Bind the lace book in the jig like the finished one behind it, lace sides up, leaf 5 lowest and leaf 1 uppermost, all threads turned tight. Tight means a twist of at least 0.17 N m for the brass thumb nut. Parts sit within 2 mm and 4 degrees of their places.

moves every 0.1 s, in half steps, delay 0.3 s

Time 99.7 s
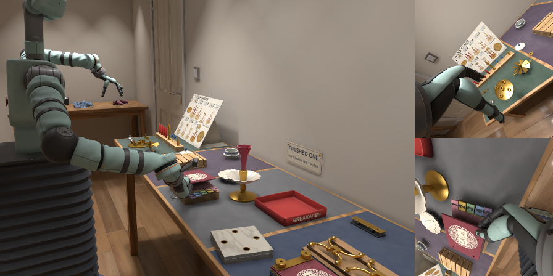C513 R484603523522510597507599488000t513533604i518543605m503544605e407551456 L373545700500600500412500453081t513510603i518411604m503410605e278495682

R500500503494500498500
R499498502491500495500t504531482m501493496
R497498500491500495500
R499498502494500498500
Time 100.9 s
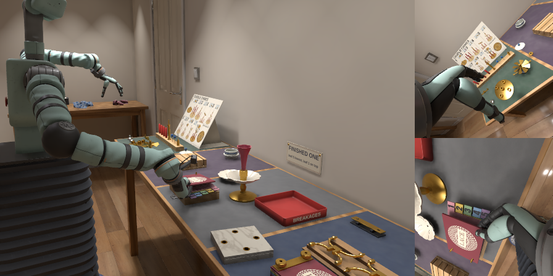C513 R484605522523521595509597476000t513532604i518544606m502544605e408548455 L373545700500600500412500453081t513510603i518411604m503410605e278495682

R513488476t501496500i500507500m499507500
R513480476t500496500i500506499m500506500
R510478479t500497500m501505500
R506478487
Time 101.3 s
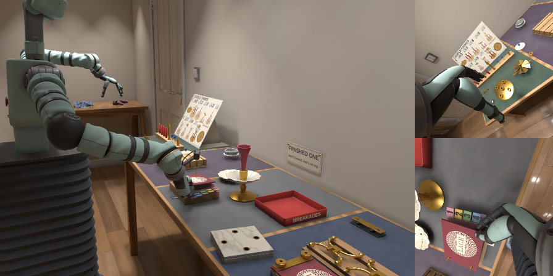C513 R486604520524531592506594466004t513530604i518546606m502546605e412542455 L373545700500600500412500453081t513510603i518411604m503410605e278495682

R502484494i500501500
hold
hold
hold
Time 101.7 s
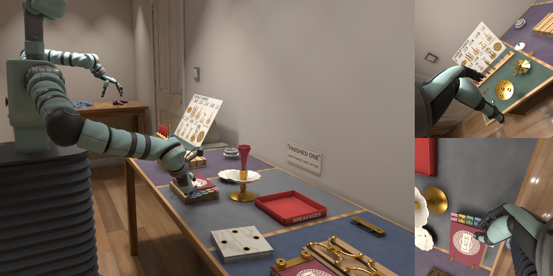C513 R488600516524531592506594466012t513527604i518552605m503552605e412540454 L373545700500600500412500453081t513510603i518411604m503410605e278495682

R505484491492488501500t499493500i500507500m500507500
R512470484479472503500t499488500i500512500m500512500
R521452476463454503500i500512500m500512500
R528434468449440501500
R529426464443434495500
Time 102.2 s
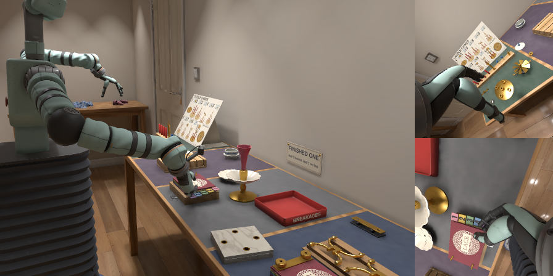C513 R489599515521534592508593464015t513526604i518553605m503553605e413538454 L373545700500600500412500453081t513510603i518411604m503410605e278495682

R529426464444430488500
R527426466446430480500
R525426466449430474500
R522430466454432468500
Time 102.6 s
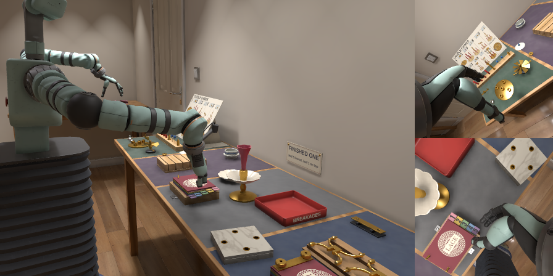C513 R493588508485564576528576442037t512515604i518565605m503565605e425529460 L373545700500600500412500453081t513510603i518411604m503410605e278495682

R520432465459432462500e483472483
R519432466464432456500
R516436466470436455500
R511450472479450463500
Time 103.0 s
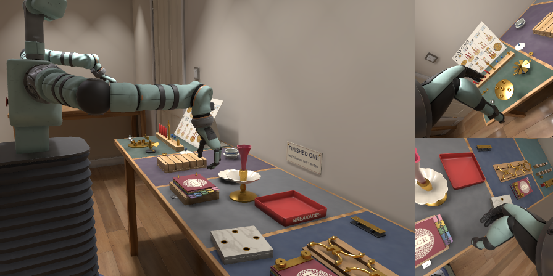C513 R499573499472590533572543445038t512514604i518565605m503565605e428521462 L373545700500600500412500453081t513510603i518411604m503410605e278495682

R506466481490466475500
R502482491495482488500
hold
hold
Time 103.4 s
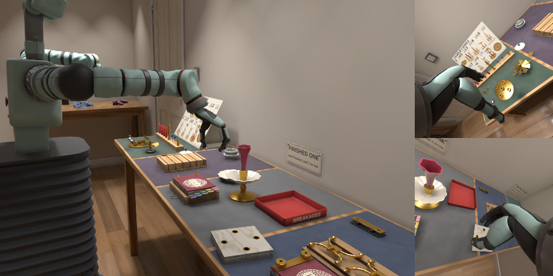C513 R504561491495600502598506480038t512514604i518565605m503565605e420511455 L373545700500600500412500453081t513510603i518411604m503410605e278495682

hold
R498496499
hold
B500498501
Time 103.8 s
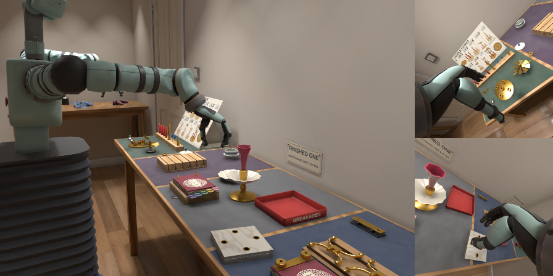C513 R505559490500600500599500488038t512514604i518565605m503565605e418508454 L373545700500600500412500453081t513510603i518411604m503410605e278495682

B499493504
B499486508
B499479511
B498472515
